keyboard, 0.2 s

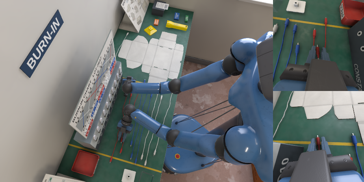R -24 1268 704, 6 71 70, 100 0 -8, 22. L -74 1266 241, -24 70 -67, -94 0 34, 22. Base. Camera 2066, 2 90 43, 100 -2 0

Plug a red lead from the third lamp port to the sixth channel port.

R> x22 L> x22
